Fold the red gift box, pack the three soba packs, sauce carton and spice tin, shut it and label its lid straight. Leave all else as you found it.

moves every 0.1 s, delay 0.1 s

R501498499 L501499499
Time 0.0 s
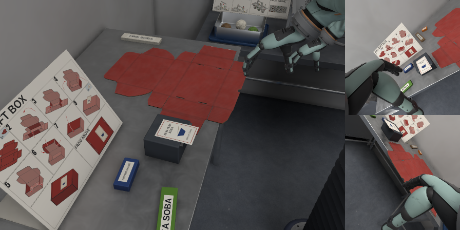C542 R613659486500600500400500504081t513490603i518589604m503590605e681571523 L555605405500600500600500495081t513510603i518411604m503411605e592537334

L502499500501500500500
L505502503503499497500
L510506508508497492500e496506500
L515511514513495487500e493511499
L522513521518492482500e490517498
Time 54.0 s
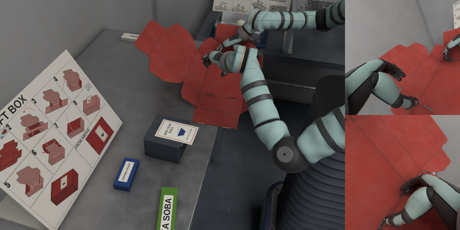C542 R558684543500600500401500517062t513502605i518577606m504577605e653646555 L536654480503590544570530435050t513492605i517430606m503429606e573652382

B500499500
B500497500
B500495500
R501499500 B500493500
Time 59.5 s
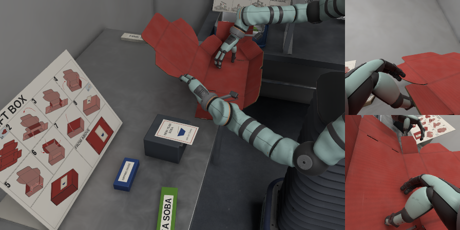C542 R555685537499600501417500445062t513502605i518576605m504576605e645641562 L515670483468548581559577478050t512492605i517430606m503429606e590663387

Rt500506500i500495500m500499500 L517485514492506511500
Rt501513500i500491500m500496500 L518485520491506508500
L516487525489504505500
Rt501510500i500496500m500498500 L513491529489503503500
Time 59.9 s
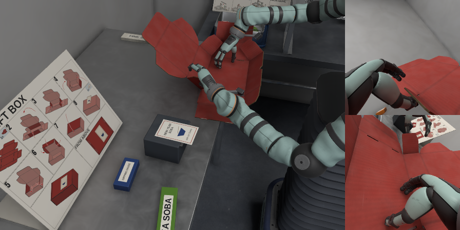C542 R555685537499600500417500445061t512501605i518574605m503575605e645641562 L523665490466554577545581463051t513493605i517430606m503429606e585661387

Rt501508501i500497501m500499501 L510495532489502501500t501499500
Rt501506501i500499501m500500501 L506498525491501500500
Rt501505501 L503499512
Rt501504500i500500499 L496499494497499498500t501498500
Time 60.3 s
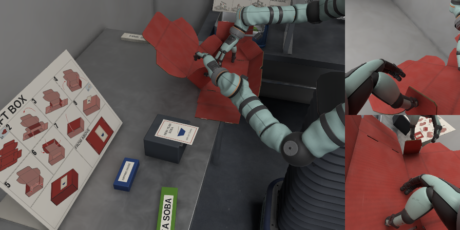C542 R555685537499600500417499444061t512501605i518575606m503575605e645641562 L527663501467564570542576450051t513493604i517430606m503429606e581657393

Ri500500499 L488498476494497497500
Ri500499500 L482500467492496496500
Ri500500501 L478504465492496496500e482481470
Rm501501501 L483505474494497497500e487484478
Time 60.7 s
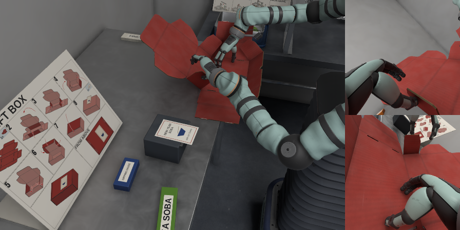C542 R555685537499600500417500444062t512501604i518575605m503575604e645641562 L521664490467571562548569446050t513492604i517430606m503429606e574651381

Rt501503501 L491503488497498498500t499500500e494492490
Ri500501500 L498501498
hold
hold
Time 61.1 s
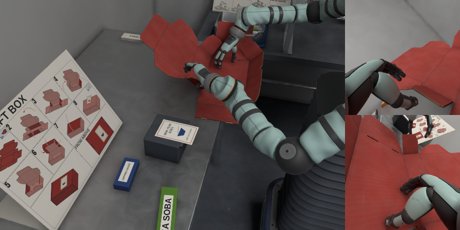C542 R555685537499600500417499444062t512501604i518575606m503576605e645641562 L518665484467574558551566445050t513492604i517430606m503429606e573650379

Rt500502500
hold
L500500501
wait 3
Le504504502
Le510511505
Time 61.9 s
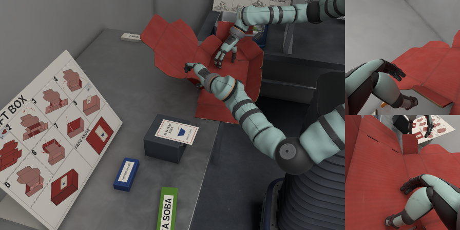C542 R555685537499600500417499445062t512501604i518575605m503576605e645641562 L518665484467574558551566445050t513492604i517430606m503429606e574650379

Le515516508
Le517517511
L500499501e519516513
Le519515514
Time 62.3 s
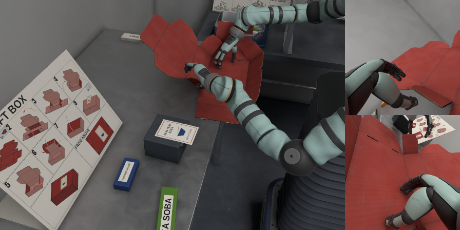C542 R555685537499600500417499445062t512501604i518575605m503576605e645641562 L518665485467574559551566445050t513492604i517430606m503429606e581657384

hold
hold
hold
L519498493493503502500e507505490
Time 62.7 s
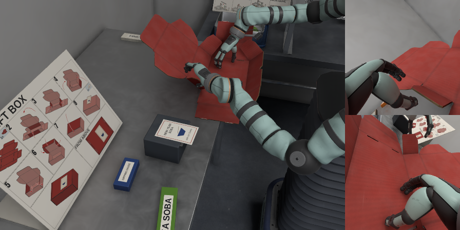C542 R555685537499600500417499445062t512501604i518575605m503576605e645641562 L518666484467574558551566445050t513492604i517430606m503429606e583659386

L538496485486507504500e511507479
L545495482484508505500e509504475
L546496483484508505500
L546496483484508505500
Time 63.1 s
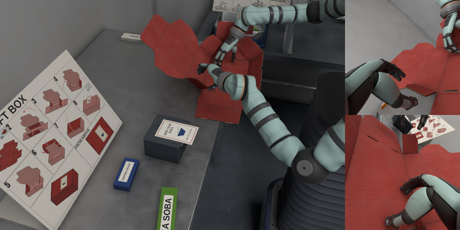C542 R555685537499600500417499445062t512501604i518575605m503576605e645641562 L534664478467582546541557429050t513492604i517430606m503429606e588661376

L546496483484508505500
L547500483486507506500
L549505484490506508500
L551511486496503511500
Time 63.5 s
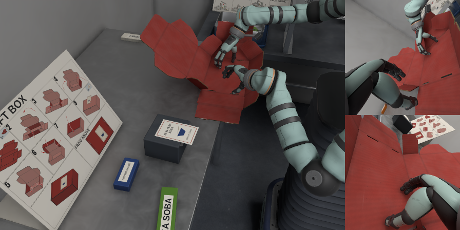C542 R555685537499600500417499445062t512501604i518575605m503576605e645641562 L554664470462587532528544415050t513492604i517430606m503429606e594663369

L548516489500501513500
L533523496502500509500
L516527504501500505500
L507520516500501502500
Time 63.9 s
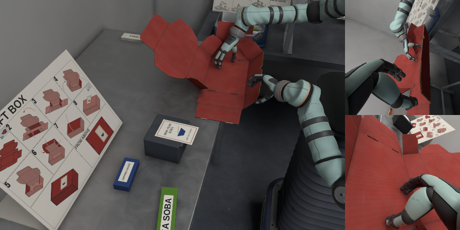C542 R555685537499600500417499445062t512501604i517575605m503576605e645641562 L571672466450580533520547414050t513492604i517430606m503429606e613669363

L504508526499502499500
L493495526497504496500
L482486521496506494500
L476484519494508491500
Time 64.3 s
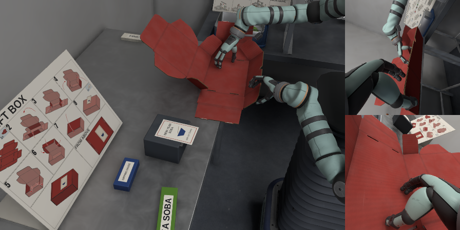C542 R555685537499600500417499445062t512501604i517575605m503576605e645641562 L570674476453582533517545412050t513492604i517430606m503429606e604669373

L475485520493510488500
L478487523493511487500t500499500
L483490526494512488500
L490493529494513489500
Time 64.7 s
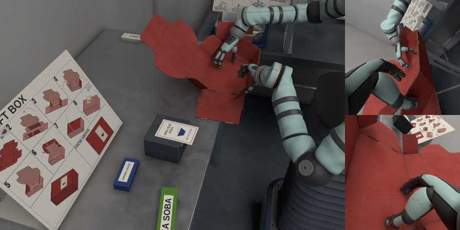C542 R555685537499600500417499445062t512501604i518575605m503576605e645641562 L561669485472591529510533406052t513494604i517430606m503429606e582658383

L496496532495513491500
L504499533497510494500t499497500
L510501529499506496500
L508501518
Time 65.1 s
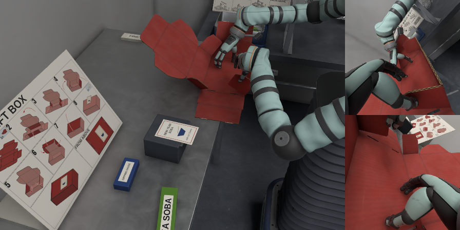C542 R555685537499600500417499445062t512501604i518575605m503576605e645641562 L561668498488596527498527404051t512493604i517430606m503429606e573650396

L502499504
L497496486
L494493472t501498500
L498491466
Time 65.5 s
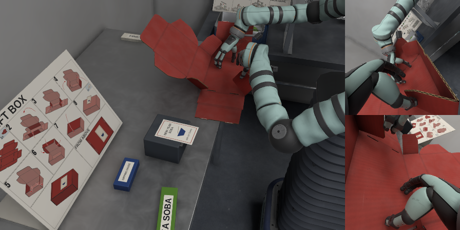C542 R555685537499600500417499444062t512501604i518575605m503576605e645641562 L562667496489596527497527404050t512492604i517430606m503429606e573650391

L503489466500499500500t501500500
L501490465500496501500t500501500
L497492467501494502500
L496495480t500501500
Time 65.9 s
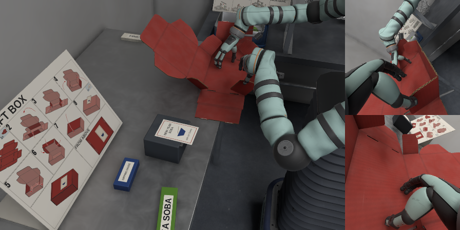C542 R555685537499600500417499445062t512501604i518575605m503576605e645641562 L562663481486595527500528404049t513491604i517430606m503429606e574650376

L498499494500498500500
hold
hold
L498501483501494502500
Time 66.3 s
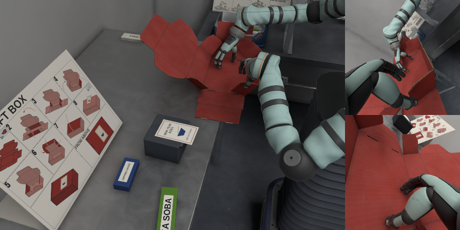C542 R555685537499600500417499445062t512501604i518575605m503576605e645641562 L561663478485595528503528404050t513492604i517430606m503429606e574650375

L498504467504487504500
L500513468506486507500
L502520476506486510500
L504523480506486511500
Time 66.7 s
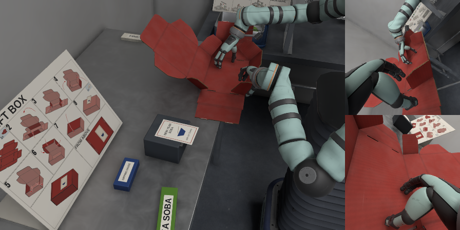C542 R555685537499600500417499445062t512501604i518575605m503576605e645641562 L561667466473591530516536408050t513492604i517430606m503429606e590659362

L504524482506487511500
L502525485506489510500
L500527489505491509500
L499528495503494507500
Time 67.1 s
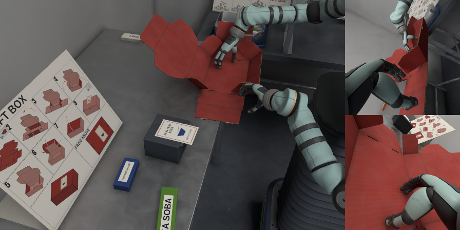C542 R555685537499600500417499445062t512501604i518575605m503576605e645641562 L562677459454583532526547416050t513492604i517430606m503429606e613666357

L498527500502496505500
L491521503501498503500
L483511504501499502500
L482493502500501501500
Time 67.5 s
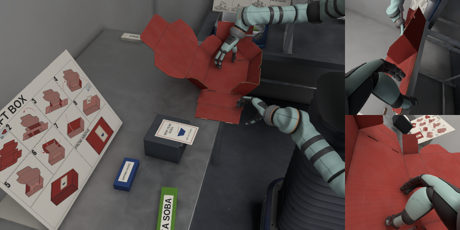C542 R555685537499600500417499445062t512501604i517575605m503576605e645641562 L559687458447578532527551419050t513492604i517430606m503429606e618668360

L485476500499503500500
L492465504498507499500
L499459510497512497500
L502459516496514494500
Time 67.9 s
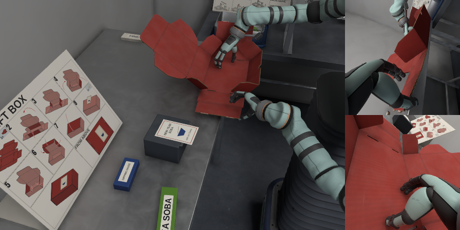C542 R555685537499600500417499445062t512501604i517575605m503576605e645641562 L554676459450579535521550416051t514493604i517430606m503429606e601662356

L503460522494514491500
L503464527492513489500
L504470531490511489500t498498500
L506475536488510489500
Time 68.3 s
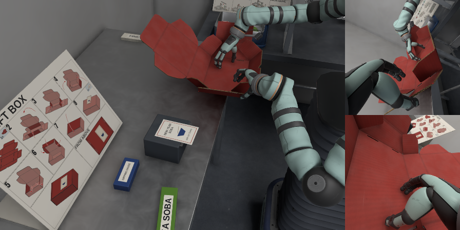C542 R555685537499600500417499445062t512501604i517575605m503576605e645641562 L556661469467588535510540409052t514494604i517430606m503429606e576649365

L507479541488509489500
L508484543487509490500t499497500
L510489544486509491500
L511496544486509492500
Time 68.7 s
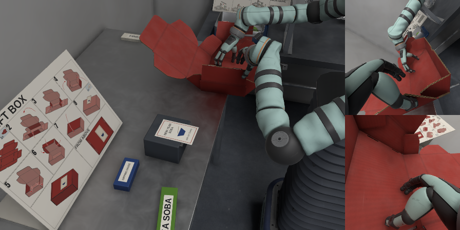C542 R555685537499600500417499445062t512501604i518575605m503576605e645641562 L560654486485597520502520402052t512493604i517430606m503429606e561635388

L511503543486509494500
L512509542488509497500t500497500e503486553
L512514541491509498500t501496500
L512519539494508499500
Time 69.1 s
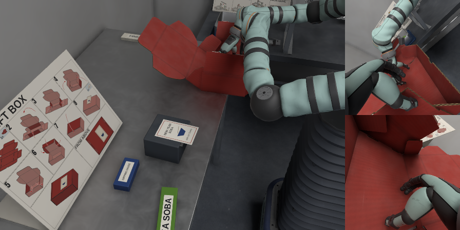C542 R555685537499600500417499445062t512501604i518575605m503576605e645641562 L566656504494600501489501401051t511493604i517430606m503429606e561627412

L511520535497507501500
L507512522499504501500
L501503505500500501500t501495500
L494490485503496500500t502495500
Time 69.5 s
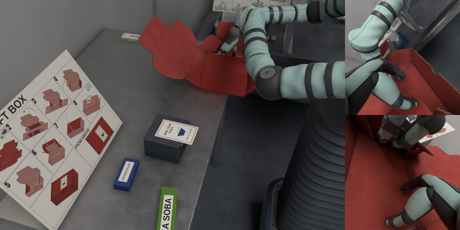C542 R555685537499600500417499444062t512501604i518575605m503576605e645641562 L569663515494600496481495402051t512493604i517430606m503429606e565627422

L489480468505493499500
L486479459506492499500
L486483457507492499500
L486488456508492499500
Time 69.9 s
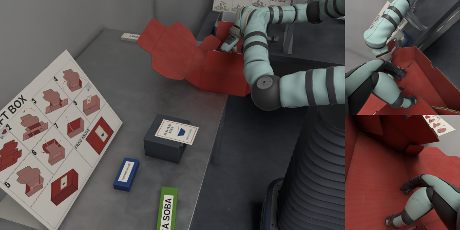C542 R555685537499600500417499444062t512501604i518575605m503576605e645641562 L565655502494600503490503401048t513489604i517430606m503429606e559628404

L486492454509493499500t500500501
L487497454508496499500t500501501e506515445
L487498456506499499500t500502500e508511450
L488483467502500499500
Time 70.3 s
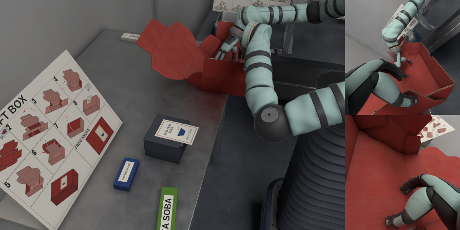C542 R555685537499600500417499445062t512501604i518575605m503576605e645641562 L560652482495599516499516401048t513490605i517430606m503429606e561633381

L490469480498500500500
L494476492t499501500
L498491499
hold
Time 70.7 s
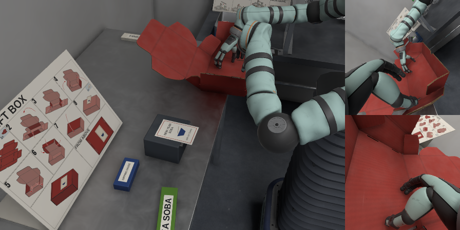C542 R555685537499600500417499445062t512501604i518575605m503576605e645641562 L556644475495599515499515401050t513492605i517430606m503429606e558627376

hold
R502501500 L496501505499492499500t500506500i500494500m500494500
R502489501 L493504510498484498500
R501474502 L494504512498481498500
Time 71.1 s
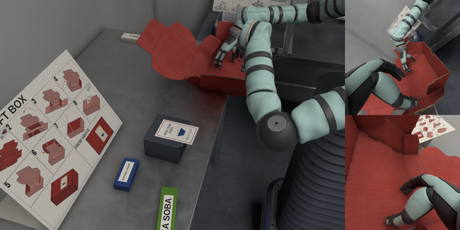C542 R555685537500600500417500444061t512502604i518576605m503576605e645640563 L555644476495599514507514401056t512495605i517426606m503426606e557626378

R503462504t501499500i500501500m500501500 L496504511499481498500
R505455508 L496504510499482499500
R505454512t500499500 L495505509499482499500e502505518
R503471509 L493505510499482498500
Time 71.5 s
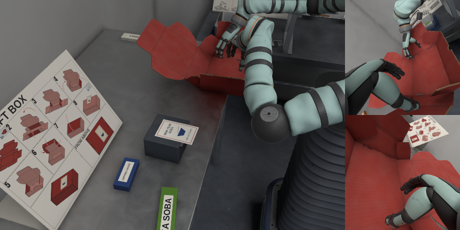C542 R556668540500600500417500445062t513502604i518577605m504577605e646630569 L552647481494599510535511407062t512498605i517424606m503423606e557627385

R501490503 L493505511499481498500
L493505511498481499500
L493505510498482499500
L494505510499482499500
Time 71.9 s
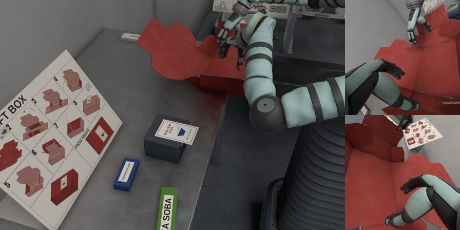C542 R556663542500600500417500445063t513502604i518577605m504577605e646629569 L548650486496600505560507420062t513498605i517424606m503423606e557627395

L495504510499482498500
L494505510499482498500
L493506510499482499500
R500499499 L493509510498482499500
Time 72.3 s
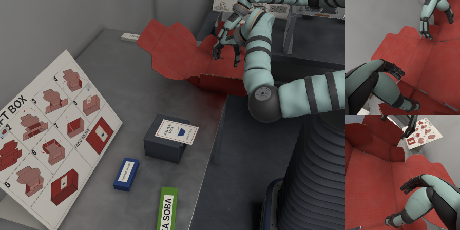C542 R556663542500600500417500445063t513502604i518577605m504577605e646629569 L545652491498600503580503440062t513498605i517424606m503423606e559627404

L494514509498482498500
L496526507499485499500
L497537505500489500500
L499542502500494500500
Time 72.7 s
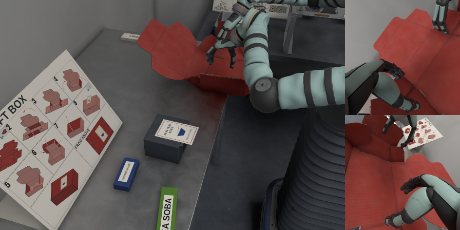C542 R556664542500600500417500445063t513502604i518577605m504577605e646629569 L543662496500600500592500461062t513498605i517424606m503423606e563631412

L500543499
L501535497
L500525497
L500520496
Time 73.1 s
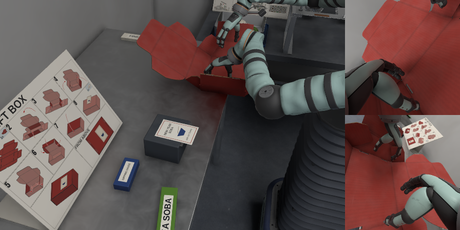C542 R556664542500600500417500445063t513502604i518577605m504577605e646629569 L542679496500600499593500464062t513498605i517424606m503423606e567637412

R500499497 L500516495
R498499490 L499508491e498501493
R496498483 L497502487
R494498479e489507494 L495500482
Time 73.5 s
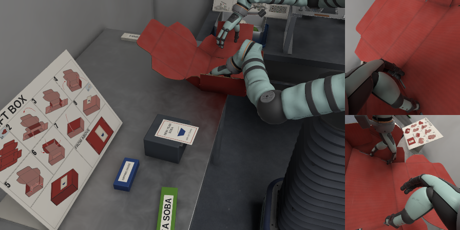C542 R556664540500600500417500445063t513502604i518577605m504577605e644629568 L541685493500600500593500464062t513498605i517424606m503423606e566638408

R494498478e488508493 L495499478500501500500i500498500
R495498478 L494499476t500494500i500502500m500503500
R494498478 L493499475500501499500t500487500i500507500m500505500
R494498478 L494499475t501483499i500511500m500506499
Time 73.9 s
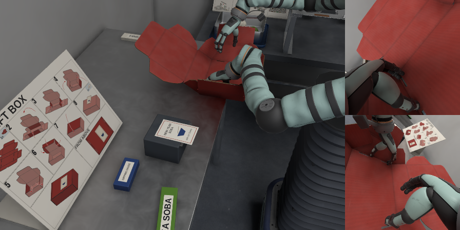C542 R553664531500600500417500445063t513502604i518577605m504577605e639632566 L539685484499600500593501463058t513495605i517424606m504424605e564639399

R495498479 L494499475500501500500t500490500i500507500m500503500
R495498479 L493499475500501500500t499500500i500501500m499500500
R495499478 L492499475t499507501i500496500m499498501e496494477
R494498478 L493499474499501500500t499507500i500499499m500503500
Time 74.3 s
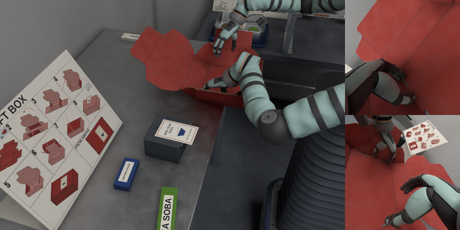C542 R550664522500600500417500445063t513502604i518577605m504577605e634633563 L536685474500600500592500461042t513485605i517432606m504428605e563638388

R494498479 L493499474499501500500t500512499i500494499m500498500
R495499479 L493499476t500513499i500493500m500495500
R495498479 L494499478500501500500t500511499
R495498478 L495499481t500504500m500496500
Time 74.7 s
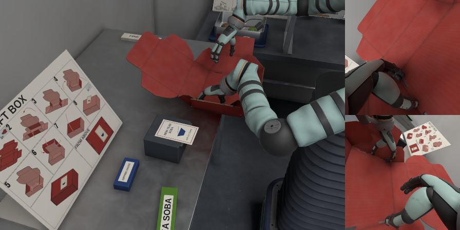C542 R547664513500600500417500445063t513502604i518577605m504577605e628634559 L532685463500600500592500460061t513498604i518424606m504425605e563636378

R495498480 L496499484t500499500
R497499488 L498499491
R500499496 L500499497m499500500
hold
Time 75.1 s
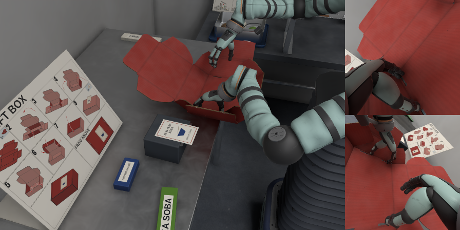C542 R545664506500600500417500445063t513502604i518577605m504577605e625635557 L531685458500600500591500459064t513499604i518423606m504422605e563635374

hold
hold
Lm500501500
L501498498
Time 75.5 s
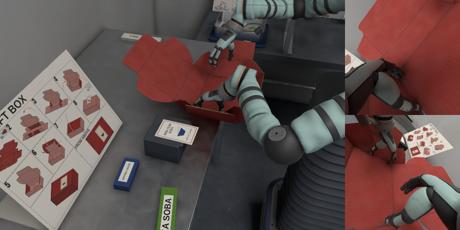C542 R545664506500600500417500445063t513502604i518577605m504577605e625635557 L531685458500600499591500459064t513499604i518423606m503422605e563635374

L502498497
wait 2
Lm500501500
hold
R502498499 L502499500 B501500500
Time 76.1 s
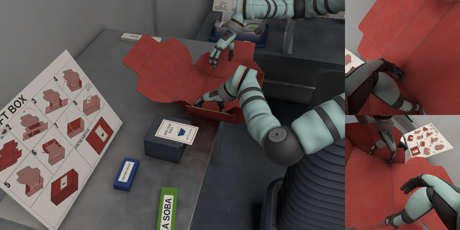C542 R545664506500600500417500445063t513502604i518577605m504577605e625635557 L531685457500600499591500459063t513499604i518423606m504423605e563635374

R505498500 L505499500 B503501500
R508499501 L508499501 B506503500
R510499500 L510499501 B509504500
R511499500 L511499500 B511505500
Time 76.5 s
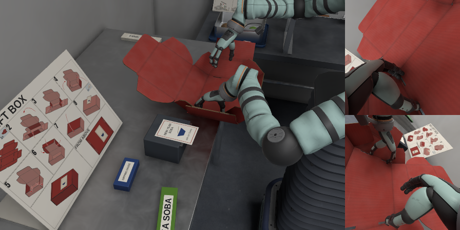C542 R546663506500600500417500445063t513502604i518577605m504577605e625635558 L532685458500600499591500460063t513499604i518423606m504423605e561636374

R511499501 L511499500 B511505500
R511499500e507504502 L511498501 B510504500
R509499500 L509498501 B507503500
R506498500 L506498500 B504502500
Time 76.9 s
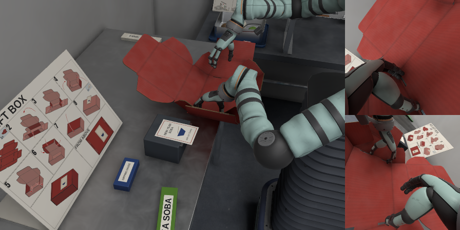C542 R545664506500600500417500445063t513502604i518577605m504577605e624636559 L531685458500600500591500459063t513499604i518423606m504424605e557638373

hold
hold
L501499500
hold
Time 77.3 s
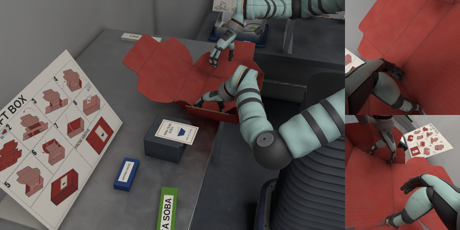C542 R546663506500600500417500445063t513502604i518577605m504577605e624636559 L531684457500600499591500459063t513499604i518423606m504424605e557638373

hold
hold
hold
R501498500t500501500m500499500 L502496500t500498500i500499500m500501500
R499497503500497499500t500507500i500495500m500494500 L504483504500501500500t500493500i500504500m500506500
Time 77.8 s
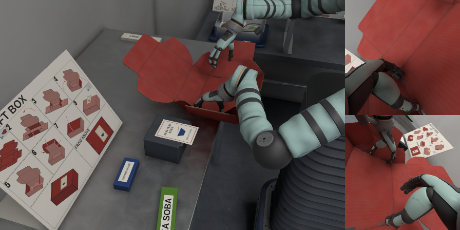C542 R545664506500600500417500445063t513502604i518577605m504577605e624636559 L531684457500600499591500459063t513499604i518423606m504424605e557638373

R498496506499494499500t500512500i500489500m500488500 L506470507500502500500t500487500i500510500m500512500
R497496507499493499500t500512500i500489500m500488500 L503469506500508499500t500487500i500510500m500512500
R497496507499493499500t500511500i500489500m500488500 L498476503500514498500t500489500i500510500m500511500
R497496507499493499500t500504500i500497500m500499500 L494482500501516498500t500497500i500509500m500505500
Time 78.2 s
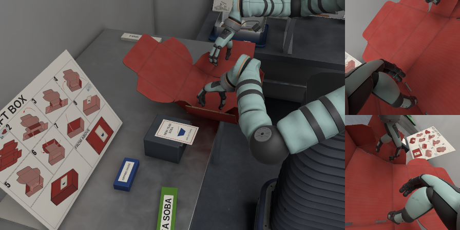C542 R544663509502600499422501438040t513513604i518566606m504565605e622634560 L532674460501600499587499452040t513486604i518432606m504435605e554632373

R496495507499493499500t501517497i500489498m500495499 L492487498501517498500t500498500i500506500m500503500
R496495507499493498500t500501500i500497500m500498500 L491490497501518498500t500501500i500502500
R497496507499493498500t501507499i500493499m500495499 L491491496501518498500t500491498i500506498m500504499
R497496507499493499500t500495501i500502500m500499500 L491491496502517498500t500499500i500501500m500501500
